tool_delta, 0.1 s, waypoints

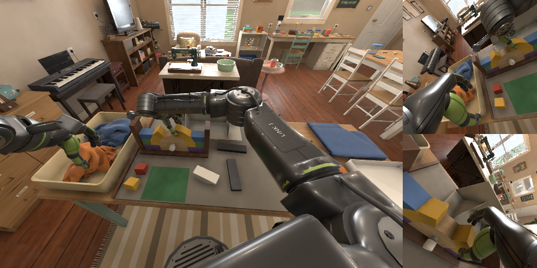R -115 432 471, 33 94 -3, 7 1 100, 62, tips 15 8 124, 24 85 126, 6 86 126, -10 40 64, -22 39 56. L -322 317 236, 0 100 -1, 20 -1 -98, 62, tips 15 -8 125, 24 -85 125, 6 -85 126, -10 -40 66, -21 -39 60. Base. Head -20 45. Camera 1386, 0 71 71, 100 0 0

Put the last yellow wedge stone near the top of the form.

R484498467500500500501t499500500i500500500m500500500r500500502l501501503 L504495533501504480501t500501500i500500500m500499500r500500500l500500500 B500500500 E503500
